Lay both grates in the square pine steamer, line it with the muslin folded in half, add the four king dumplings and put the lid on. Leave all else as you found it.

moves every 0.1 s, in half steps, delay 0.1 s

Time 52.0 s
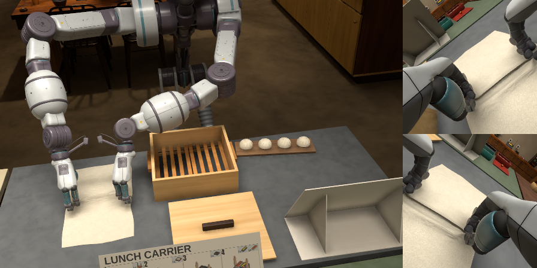C535 R368773551500600500522500402003t522551650i530568653m506581652e333645658 L415772557500600500495500600005t522450650i529431653m506417652e512700644

Rt501512496i500488496 L500506500t502486496i500513496
Rt501510498i500490497m500499501 Lt501487496
Rt501507498i500491497m500500501 Lt501489496i499511496
Rt500504499i500493498m500501501 Lt501493498i499510497m500499501
Rt500502500i500494499 Lt500496499i499508498m500498501
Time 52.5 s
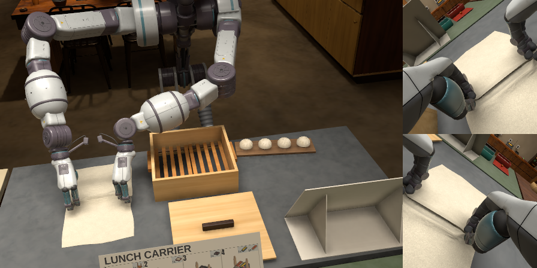C535 R368773551500600500522500402002t522551651i530568654m506579653e333645658 L415772557500600500495500600003t522450650i530432654m506420652e512700644

Rt500499501i500495499m500502501 Lt500498499i499506498m500498501
Rt500498501i500497500 Lt500499500i500504499m500498501
Rt500501500i500496499m500500501 L502508498
Rt500503499i499495498m500499500 L502506498i500504499
R498506500t500504499 L502504498
